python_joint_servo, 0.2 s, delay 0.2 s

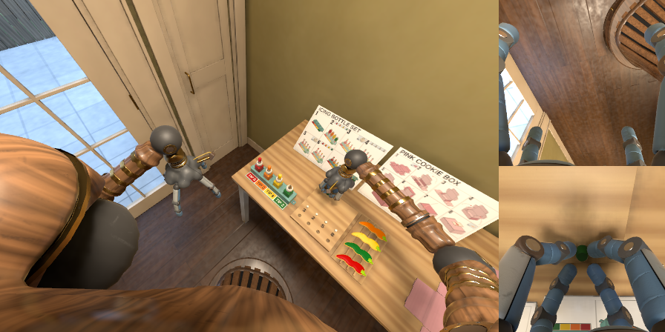R joints 56 50 -96 92 49 -87 24, 643 -265 49, -1 0 -100, 97 26 -1, 28, tips 0 -24 179, 23 0 179, 0 24 178, -24 0 179. L joints -82 -52 78 147 58 -116 136, 365 340 268, -1 0 -100, 0 -100 0, 195, tips 0 110 179, 110 0 179, 0 -110 179, -110 0 179. Torso joints 520. Base. Camera 103 21 933, 53 16 -83, 29 -96 0
right.servo_j([0.979, 0.868, -1.674, 1.599, 0.864, -1.515, 0.418])
right.gripper.move(0.028)
right.move_thumb(0.000, -0.024, 0.179)
right.move_index(0.023, 0.000, 0.179)
right.move_middle(0.000, 0.024, 0.178)
right.move_ring(-0.024, 0.000, 0.179)
left.servo_j([-1.427, -0.901, 1.358, 2.567, 1.018, -2.017, 2.370])
left.gripper.move(0.195)
left.move_thumb(0.000, 0.110, 0.179)
left.move_index(0.110, 0.000, 0.179)
left.move_middle(0.000, -0.110, 0.179)
left.move_ring(-0.110, 0.000, 0.179)
torso.move(0.520)
base.move(0.000, 0.000, 0.000)

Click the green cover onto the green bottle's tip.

right.servo_j([0.977, 0.862, -1.693, 1.576, 0.856, -1.479, 0.414])
right.move_thumb(0.000, -0.025, 0.179)
right.move_index(0.023, -0.001, 0.179)
right.move_middle(0.000, 0.025, 0.178)
